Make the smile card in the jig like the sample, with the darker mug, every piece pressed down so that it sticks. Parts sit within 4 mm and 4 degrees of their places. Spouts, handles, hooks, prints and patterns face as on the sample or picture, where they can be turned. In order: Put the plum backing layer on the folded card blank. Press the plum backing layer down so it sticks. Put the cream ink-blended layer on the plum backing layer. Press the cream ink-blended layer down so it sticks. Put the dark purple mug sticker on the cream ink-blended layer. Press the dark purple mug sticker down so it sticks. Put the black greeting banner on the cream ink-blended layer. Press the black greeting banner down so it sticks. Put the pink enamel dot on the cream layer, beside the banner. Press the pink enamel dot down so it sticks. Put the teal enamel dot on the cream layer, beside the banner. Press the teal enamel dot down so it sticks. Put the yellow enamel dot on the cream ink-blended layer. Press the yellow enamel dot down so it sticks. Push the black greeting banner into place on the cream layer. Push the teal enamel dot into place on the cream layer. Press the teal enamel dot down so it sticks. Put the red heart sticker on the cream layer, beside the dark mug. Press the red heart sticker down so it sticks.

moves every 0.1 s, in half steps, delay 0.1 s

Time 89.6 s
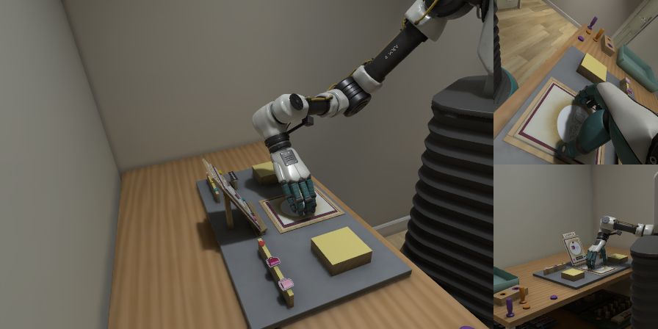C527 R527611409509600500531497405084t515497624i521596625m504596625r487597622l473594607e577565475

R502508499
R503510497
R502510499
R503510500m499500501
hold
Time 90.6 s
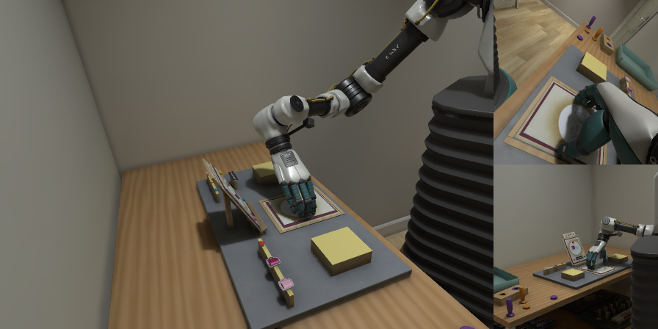C527 R527612409510599499528496404085t514497624i521597625m504597625r487597622l473594607e578565476

R501458489502532493500t501500500m500499499
R503460485502536490500
R503466476501534492500
R503472473502530493500
R502478472500524494500
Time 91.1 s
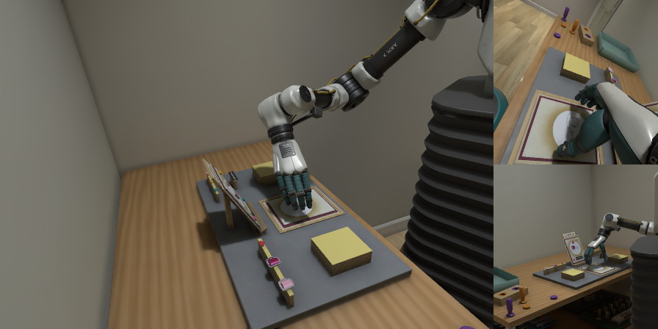C527 R527604406516599497501497400086t515496625i521597625m504598625r487598622l473594607e578562481

R502482475500522494500
R503486479500518497500
R503488485500514497500
hold
R502496496
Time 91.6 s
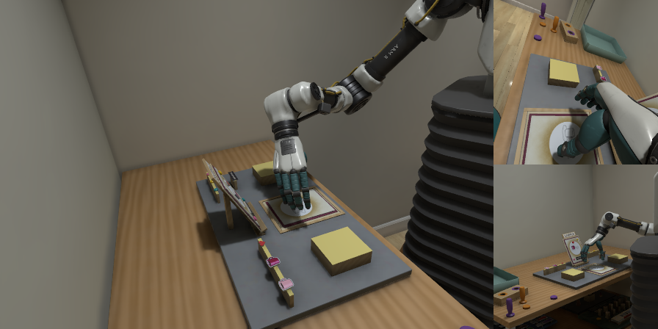C527 R527600400520598495483498401086t515496625i521597625m504598625r487598622l473594607e579565478

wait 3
Rm500499500
Rt500498500i499503500m500486498r500492500l499502499
Rt500495499i497506499m501460483r501466492l501483503
Rt500493499i495507499m502453464r502447469l505455492
Rt500494499m502465454r502455454l507446466
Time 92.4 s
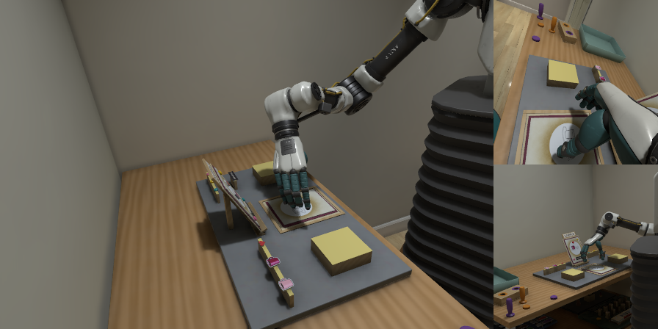C527 R527600400520598494483498401081t515494624i519601625m504579621r488584621l473591609e579565478

Rt500496499r502478456l504467453
hold
Rm500499496
Rr500501497l501500497
Rr500500498l501500498
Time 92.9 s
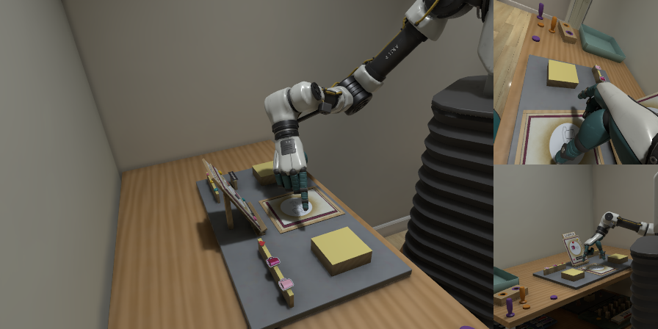C527 R527600400520598494483498401072t515488623i516605624m506544575r490540568l478539564e579565478

Rt500503501i499494501r500500499l500500497
R502496496500506500500t500512502i499483502l500500497
R499496490499512498500t500511501i500484501
R495498470497522497500t500512500i500488500
R491498450496530495500t500509500i500489500
R486498438495536494500t500512500i500488500
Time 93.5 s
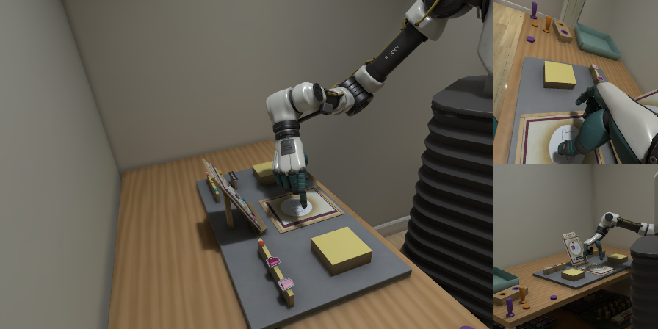C527 R527600398521598492476497403050t515500625i515587625m506544575r490540566l479539560e580566477

R483496441495538494500t500513500i500488500
R480498443495538494500t500510500i500495500
R477498443495540494500t500510500i500495500
R472498443495540494500t500499500
R470498444495540494500t501503499i501491499m500500498r500501498l500500499
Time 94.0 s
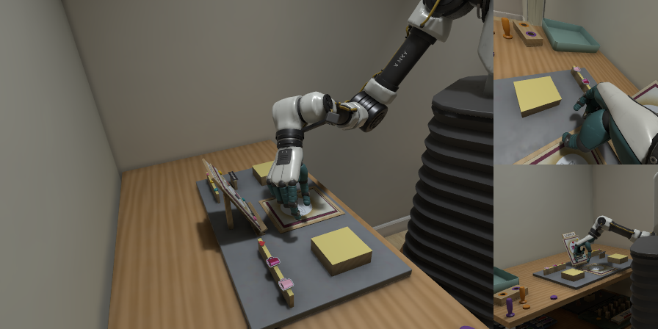C527 R522600383522596481447496416028t515516625i515575626m506543575r490540566l479539560e585574460

R469498445493540495500t500501500i500499500m500500499r500501500l501500500
R469498445493540495500t500507499i500495499r500500499l500500499
R470498447496538495500t499502500i499503500m500500501r500500501l500500501
R470496447496538495500t500502500
R474496451496536495500
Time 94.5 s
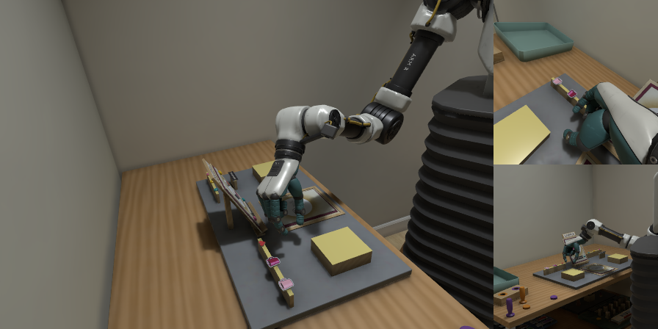C527 R514600369519593469422496438020t515521624i515569625m506543573r490540565l479539559e589576442

R475496456495534497500
R479498463495530497500l500500499
R481498466496526495500
R486496472497520497500
R490496479499516498500
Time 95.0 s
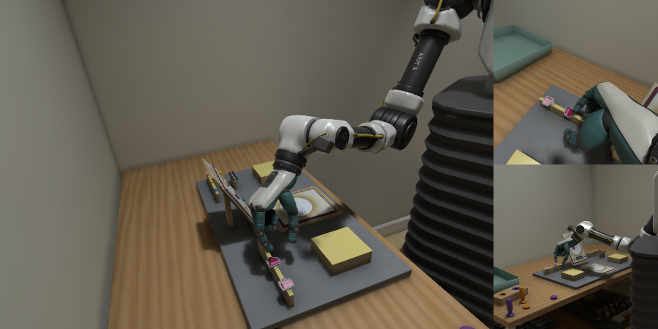C527 R507601359514591461408498461021t515521624i515572625m506543574r490540566l478539560e590575429

R495496488498510501500l501500500
hold
R502496499500502500500
hold
hold
